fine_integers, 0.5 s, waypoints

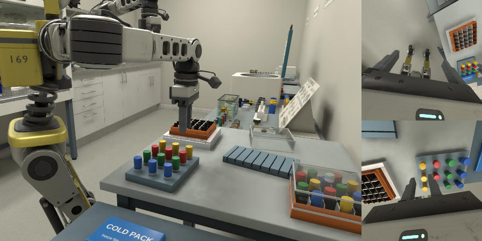R 317 -400 119, 0 0 -100, -75 -66 0, 32. L 402 27 326, 0 0 -100, 0 -100 0, 110. Base. Camera -55 -983 337, 50 82 -28, 86 -51 3
31667,-39955,11922,-28578,13027,56,3175,40185,2657,32592,-31415,10,3,11000,0,0,0

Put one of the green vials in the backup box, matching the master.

31694,-39953,11919,-28577,13025,52,3175,40218,2660,32587,-31419,12,-8,11000,-8192,0,0
